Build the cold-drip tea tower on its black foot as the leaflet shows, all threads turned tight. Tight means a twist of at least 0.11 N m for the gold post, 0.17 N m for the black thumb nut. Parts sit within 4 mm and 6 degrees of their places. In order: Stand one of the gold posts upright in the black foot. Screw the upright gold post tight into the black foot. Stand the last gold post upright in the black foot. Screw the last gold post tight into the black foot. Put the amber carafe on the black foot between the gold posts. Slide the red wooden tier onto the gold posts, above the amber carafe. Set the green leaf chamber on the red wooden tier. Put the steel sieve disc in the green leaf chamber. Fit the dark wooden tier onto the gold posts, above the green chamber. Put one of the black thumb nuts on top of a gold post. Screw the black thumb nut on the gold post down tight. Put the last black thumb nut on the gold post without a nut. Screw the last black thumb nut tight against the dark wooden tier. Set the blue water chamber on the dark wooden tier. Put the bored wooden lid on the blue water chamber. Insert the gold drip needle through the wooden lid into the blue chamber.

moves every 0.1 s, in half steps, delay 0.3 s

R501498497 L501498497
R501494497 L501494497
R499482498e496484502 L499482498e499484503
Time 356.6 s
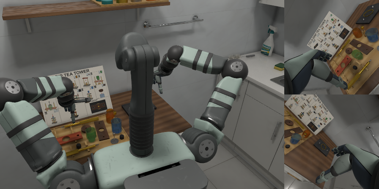C532 R517640494500600500464500593081t513490603i518589604m503590605r489590602e583593436 L419660462500600500535500406081t513510603i518411604m503411605r489410602e407583380

R498466496e497466504 L499466498e499468503
R498450496e496454502 L499452498e499456503
R501446497e497452499 L500448496e502454499
R501448497e496454500 L501448497e502456499
R501456497e498458501 L501456497e501460502
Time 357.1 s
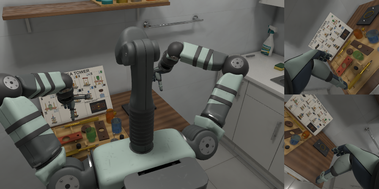C532 R517635494500600500464500593081t513490603i518589604m503590605r489590602e582589436 L419655462500600500535500406081t513510603i518411604m503411605r489410602e407580380

R499458498e496458502 L499458498e500460504
R499456498e496456502 L499456498e499458503
R501456497e499458503 L499456498e499458503
R501460497e500460504 L501462497e498460505
R501472497e501466506 L501474497e497466508
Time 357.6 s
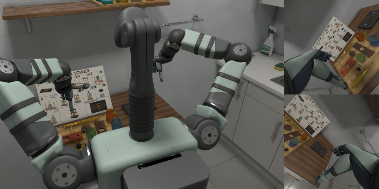C532 R517622494500600500464500593081t513490603i518589604m503590605r489590602e582575436 L419641462500600500535500406081t513510603i518411604m503411605r489410602e407566379

L501488497
hold
hold
hold
hold
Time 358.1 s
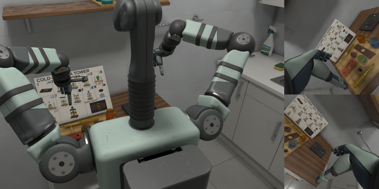C532 R517616494500600500464500593081t513490603i518589604m503590605r489590602e583569436 L419636462500600500535500406081t513510603i518411604m503411605r489410602e407559380

hold
Lr500503501
Li501500500m501500500r500520500
Li502500500r501549484
Lm502500500r502550462
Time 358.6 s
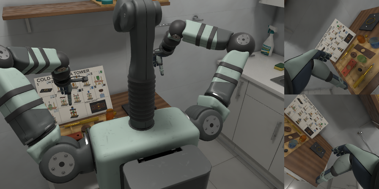C532 R517616494500600500464500593081t513490603i518589604m503590605r489590602e583569436 L419636462500600500535500406081t513510603i518411604m503411605r489410602e407559380

Lr502532458
hold
hold
Lr500500495
R502498490 Lt500498501i500505501m500502500r500499496
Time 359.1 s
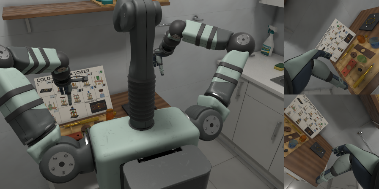C532 R517616494500600500464500593081t513490603i518589604m503590605r489590602e583569436 L419636462500600500535500406081t513510603i520411604m505411605r491467561e407559380

R507498470 L498500496498500501500t500494501i500509501m500506500
R511498450 L496516497496498502500t500491501i500511501m500509500
R514498439 L493562499491498504500t500490501i500510500m500510500
R514498439 L489604501486498507500t500490500i500510500m500511500
R514500442 L487628502484496508500t500489500i500510500m500511500
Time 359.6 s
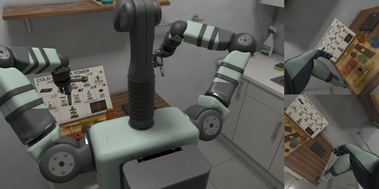C532 R518616489500600500464500593081t513490603i518589604m503590605r489590602e585569434 L419637462500600499535499406074t513505604i520420606m505416605r491466556e407560381

R509500451 L486630503485496510500t500489500i500511500m500511500
R506500468 L487632502485496510500t500489500i500510500m500511500
R503498487 L492628502484496508500t500490500i500504500m500505500
L493632499484496508500t500497500i500503500m500505500e515586580
L492628497484498508500t500497500m500504500
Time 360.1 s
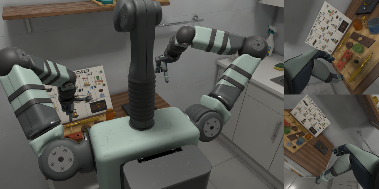C532 R521616477500600501464499593081t513490603i518589604m503590605r489590602e591570429 L415667463493599485539489408042t513489605i520436606m505433605r491466556e410571401

L492622497486498507500t500496499i500504499m500503499
L494608496489498505500t500500499i500501500m500501500
L498576496t500499500m500501500
L501544497
L499518498
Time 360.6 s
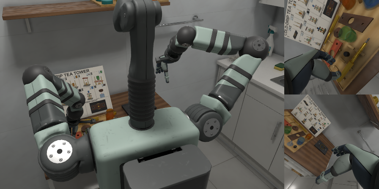C532 R521616477500600500464500593081t513490603i518589604m503590605r489590602e591570429 L413698463488595472542479412030t513482604i520441605m505439605r491466556e414589416

hold
hold
hold
hold
R498498496
R497496495 L500496496
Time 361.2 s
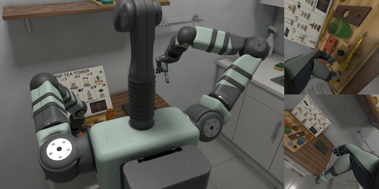C532 R522616477500600500464500593081t513490603i518589604m503590605r489590602e591570429 L413706463487595471543479412030t513482604i520440606m505440605r491466556e416598420

hold
R499498494
hold
hold
L493524495500498500500
L487548491
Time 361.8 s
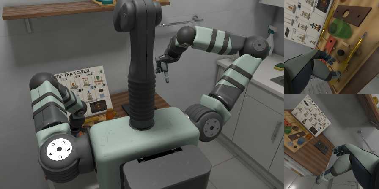C532 R521616476500600500464500593081t513490603i518589604m503590605r489590602e591569429 L413706463487595471543479412030t513482604i520440606m505440605r491466556e416598420

L488554488
L494540492
L499522494
hold
hold
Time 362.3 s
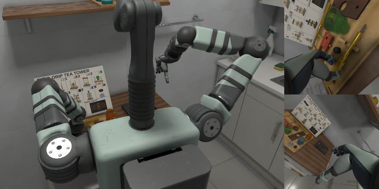C532 R521616476500600500464500593081t513490603i518589604m503590605r489590602e591569429 L411715461487595470544478413030t513482604i520440606m505440605r491466556e415605421

hold
Lt500498500i500503500m500501500
Lt500495500i500506500m500505500
hold
Lt500495500i500506500m500499500
Lt500496500i500501500m500499500
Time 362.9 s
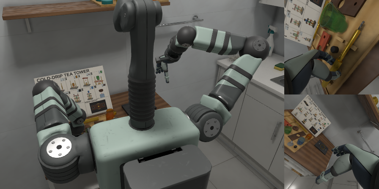C532 R521616476500600500464500593081t513490603i518589604m503590605r489590602e591569429 L411716461487595470544479413028t513481605i520441606m505440605r491466556e415606421

Lt500499499i500503499m500502499
Lt500494498i499506498m500506499r500500499
Lt501488496i499510497m500509497r500500497
Lt501483494i498513496m500509497
hold
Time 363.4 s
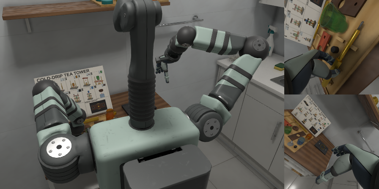C532 R521616476500600500464500593081t513490603i518589604m503590605r489590602e591569429 L411716461487595470544479413021t513476604i520443606m505441605r491466556e415606421

L498496496m499508497r500500498
L498482496r500500498
L496464497t502484494r500500498
L492440497502496499500r500500498
L483422493500494500500
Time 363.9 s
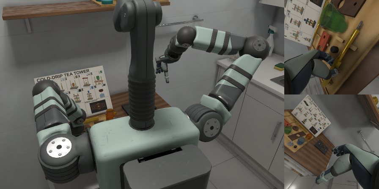C532 R521616476500600500464500593081t513490603i518589604m503590605r489590602e591569429 L411716461487595470544478413015t513473603i520446605m505445604r491466552e415605421

L457406486500488500500r500499498e470434461
L432402480500482500500e460436451
L414406480500480500500e460442446
L411412486498480501500r500499498e469452451
L423426489500482500500
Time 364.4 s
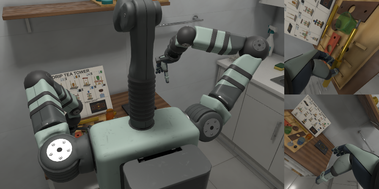C532 R522616476500600500464500593081t513490603i518589604m503590605r489590602e591570429 L405698459489595470549479416014t513473603i519447605m505446604r491466549e409590413

L445446492500486500500
L472472494
hold
hold
L502498499
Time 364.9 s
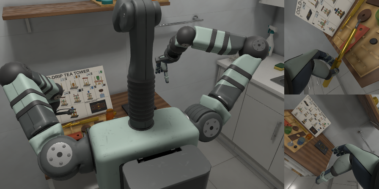C532 R521616476500600500464500593081t513490603i518589604m503590605r489590602e591570429 L387680456495595469561478424014t513473603i519447605m505446604r491464547e403581403

hold
hold
B501498499
B504494497
B509486493
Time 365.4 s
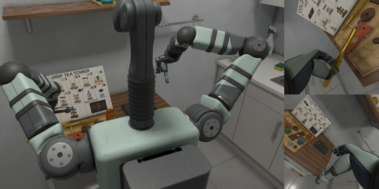C532 R521616476500600500464500593081t513490603i518589604m503590605r489590602e591569429 L387680456494595468561478424014t513473603i519447605m505446604r491464547e403581403

Lt501484495m500507498r500499500 B514478488
R507502505 B519470484
B523465481
B528458478
B530453475
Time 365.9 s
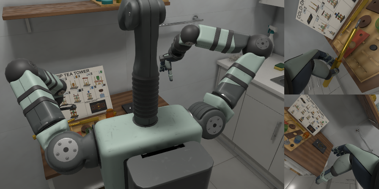C532 R528616481500600501466499594081t513490603i518589604m503590605r489590602e596569432 L393680465494595469559478422014t513473603i519447605m505446605r491464547e408581410

B533448473
B535444471
B537441469
B538438467
Lt501484494i499509498 B539438467
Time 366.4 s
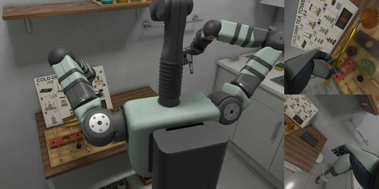C532 R560616503500600500476500597081t513490603i518589604m503590605r489590602e624569448 L424680500491595469551478417014t513473604i519447605m505446605r491463547e434581446

B540437467
B538439468
B537440469
B535443470
B533447472
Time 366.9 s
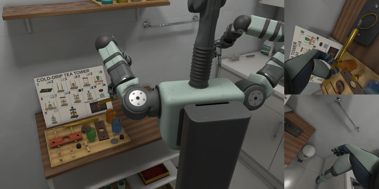C532 R601616526500600500488500599081t513490603i518589604m503590605r489590602e658569463 L466680539487595471541478411014t512473604i519447606m505446605r491463547e469581483

B530452475
B528457477
B524463480
B520470484
B515477488
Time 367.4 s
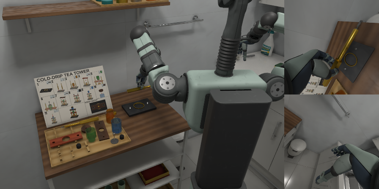C532 R637616540500600500497500600081t513490603i518589604m503590605r489590602e687569472 L504679566484595472532478408014t512473604i519447606m505445605r491463547e501581510

B510485492
B505492496
hold
hold
hold
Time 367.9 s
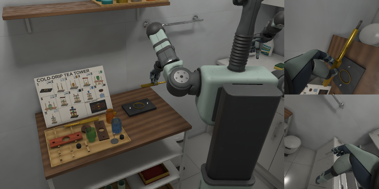C532 R652616545500600500501500600081t513490603i518589604m503590605r489590602e699569475 L520680576483595473528478407014t512473604i519447606m505445605r491463547e515581520

hold
hold
hold
hold
hold
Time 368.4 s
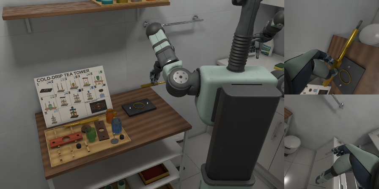C532 R652616545500600500501500600081t513490603i518589604m503590605r489590602e699569475 L520680576483595473528478407014t512473604i519447606m505445605r491463547e515581521

L498496496501500497500
L496492497504502489500
L495488498507504479500
L489486496512506461500
L481486494515508445500
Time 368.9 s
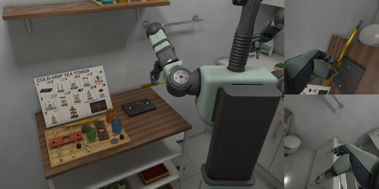C532 R652616545500600500501500600081t513490603i518589604m503590605r489590602e699569475 L520679576486595474527478406014t512473604i519447606m505445605r491463547e513581520

L477488494515510437500
L475492495514510435500
L478494495514510435500
L480496496513510436500
L482498495512510434500
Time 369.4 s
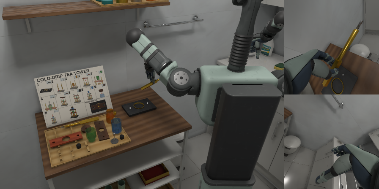C532 R651616544500600500501500600081t513490603i518589604m503590605r489590602e699570475 L517676576530594485510481402014t512473604i519447606m505445605r491463547e486587504

L482500495510510435500
L479504495509510433500
L482504495510510435500
L486506494506508445500t503484494
L492506493505508455500
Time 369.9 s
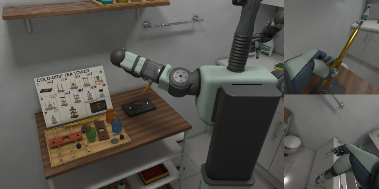C532 R652616545500600500501500600081t513490603i518589604m503590605r489590602e699569475 L514675576572568488494489401014t512473604i519447606m505445605r491463547e474603495

L497506495505506460500
L492528493502504468500
L482562491502502481500
L482576491501500493500
L489564492
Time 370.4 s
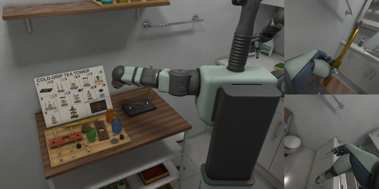C532 R652616545500600500501500600081t513490603i518589604m503590605r489590602e699569475 L510676575593532485484499401014t512473604i519447606m505445605r491463547e474626497

L498536496
L503514496
L504500498500500500500
hold
hold
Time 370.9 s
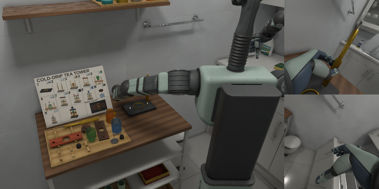C532 R651616545500600500501500600081t513490603i518589604m503590605r489590602e699569475 L506690574595528485484500401014t512473604i519447606m505445605r491463547e483647499

L503496501
L504496503503500501500
hold
hold
hold
hold
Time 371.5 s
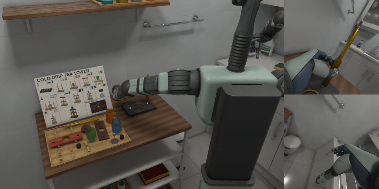C532 R651616545500600500501500600081t513490603i518589604m503590605r489590602e699569475 L507690575595528485484501401014t512473604i519447606m505445605r491463547e484647500

hold
L504496498
hold
L503496496
L503498496
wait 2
L501496497
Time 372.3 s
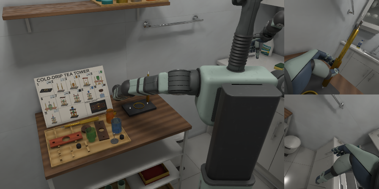C532 R652616545500600500501500600081t513490603i518589604m503590605r489590602e699569475 L507690575595528485484501401014t512473604i519447606m505445605r491463547e483647500

L500498496
L500502496
L501508497
L502510499
L501510497
L503510496
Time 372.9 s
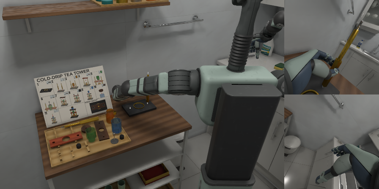C532 R652616544500600500501500600081t513490603i518589604m503590605r489590602e699569475 L507691575595528485484501401014t512473604i519447606m505445605r491463547e484648500

L501508497
L501504497
hold
hold
Lt501492497i500505498m500504498
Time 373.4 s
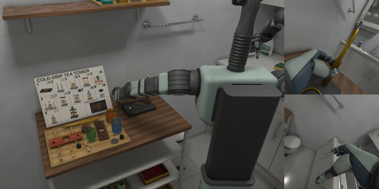C532 R652616545500600500501500600081t513490603i518589604m503590605r489590602e699569475 L507694575595528485484501401014t513473604i520446606m505445605r491463547e486651500

L504496498t500501500i500501500m500501500
Li500499500m500499500
L501494497
Lt501500500i500499500m500499500
L503492496t500501500i500499500m500499500
L502486499502498499500t500505500i499495500m500495500
L501476502501494502500t500507500i500494499m500495500r500501504
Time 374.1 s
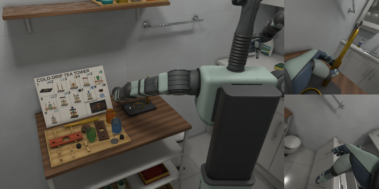C532 R651616545500600500501500600081t513490603i518589604m503590605r489590602e699569475 L507693575595528485484501401018t512475604i520445606m505444605r491463547e486650500

L501452502503492510500
L500432500502490517500i500498500m500499500r500501504e436386474
L498428496503490523500r500501504e440376465
L501432493500492527500r500501504e454388462
L503434496499492530500t500500501i500501500r500501503e468408462
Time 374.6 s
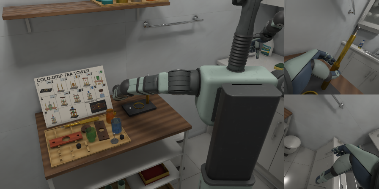C532 R652616545500600500501500600081t513490603i518589604m503590605r489590602e699569475 L507686576594532489488502401030t512481604i520439605m505439605r491464550e477636497

L504440498500490536500r500501502
L506444499501490542500
L508458498499488547500
L507472496500488554500
L507484496498486559500
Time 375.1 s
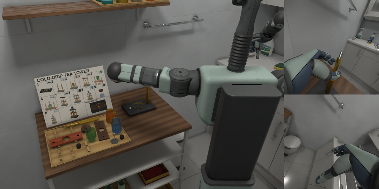C532 R652616545500600500501500600081t513490603i518589604m503590605r489590602e699569475 L507672575583555498497500400030t512482605i520439606m505439605r492466555e469613486

L510490497496486560500
L511494499493486562500
L511494499492484564500e530446547
L509494500490484565500
L511496499489482563500
